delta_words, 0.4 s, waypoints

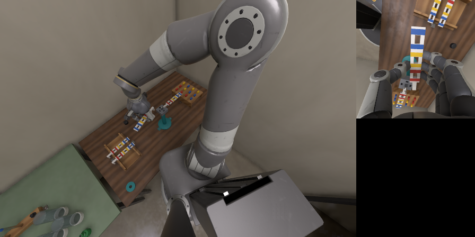R -197 596 356, -2 100 1, -89 -3 45, 22, tips 0 -23 175, 30 23 178, 0 22 178, -30 22 178. Base. Camera 869, 0 86 50, 100 0 0

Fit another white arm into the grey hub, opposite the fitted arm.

R right 17 down 13 away 22 cw 14 close 15t500518493i500490497m500490497r500490497 B501500500
